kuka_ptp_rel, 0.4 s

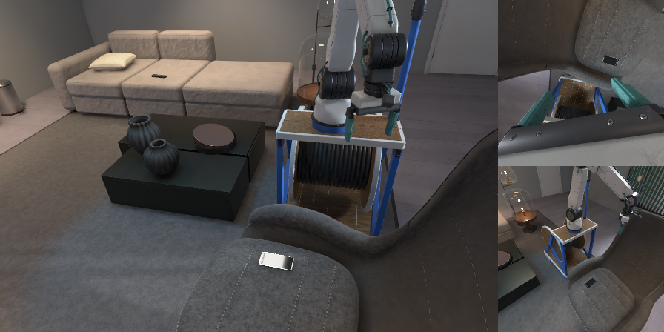R joints -12 5 114 0 61 -14, 702 70 1055, 0 0 -100, 44 -90 0, 110. Camera 1518 -34 1491, -79 -24 -57, -25 97 -5

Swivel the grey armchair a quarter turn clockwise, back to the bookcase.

PTP_REL {A1 6.20, A2 5.91, A3 4.41, A4 0.07, A5 -10.33, A6 -14.74}
